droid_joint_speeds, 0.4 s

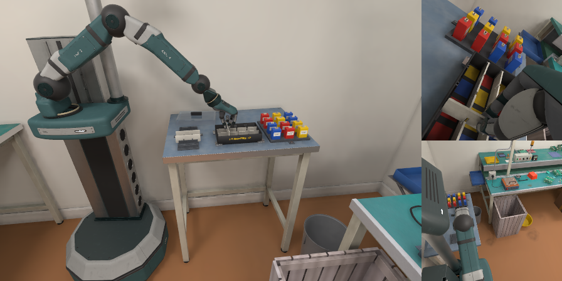R joints -96 48 88 7 13, -34 659 60, -13 -1 -99, 7 100 -2, 0, tips 15 37 125, 17 51 125, 6 45 64. Torso joints 616. Base. Camera 864 594 497, -87 -2 -49, 0 100 -3

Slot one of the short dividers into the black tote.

[0.00, 0.03, -0.01, -0.02, 0.00, 1.00, 0.000, 0.000, 0.000, 0.000, 0.000, 0.000, 0.000, 0.000, 0.000, 0.000, 0.000, 0.000, 0.000]
